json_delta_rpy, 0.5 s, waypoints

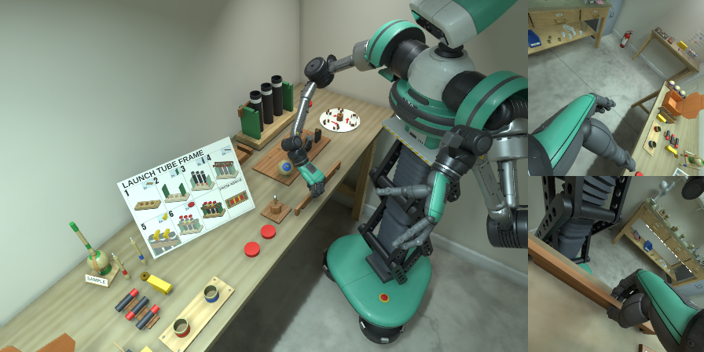R 338 -138 33, 4 2 -100, -47 88 0, 10, tips 15 33 124, 21 58 126, 4 59 125, -13 60 122, -28 60 109. L 440 340 452, 72 -43 -54, -21 -88 42, 96, tips 15 12 123, 21 -106 124, 4 -106 125, -13 -107 122, -28 -104 102. Base. Camera 843 682 1057, -24 -67 -70, -91 40 -6

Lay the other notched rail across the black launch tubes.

{"right": {"position": {"x": 0.2, "y": -0.3, "z": 0.2}, "rotation": {"roll": -0.2, "pitch": 0.0, "yaw": 0.5}, "grip": 0.00, "thumb": {"thumb_x": 1.9, "thumb_y": 19.4, "thumb_z": -6.8}, "index": {"index_x": -0.9, "index_y": -9.4, "index_z": -3.2}, "middle": {"middle_x": 0.5, "middle_y": -4.3, "middle_z": -1.6}, "ring": {"ring_x": 0.8, "ring_y": -7.2, "ring_z": -1.0}, "little": {"little_x": 1.0, "little_y": -5.0, "little_z": 0.0}}, "left": {"position": {"x": -0.1, "y": 0.0, "z": 0.3}, "rotation": {"roll": 0.0, "pitch": -0.2, "yaw": 0.0}}, "base": {"forward": 0.0, "left": 0.1, "turn_left": 0.0}}
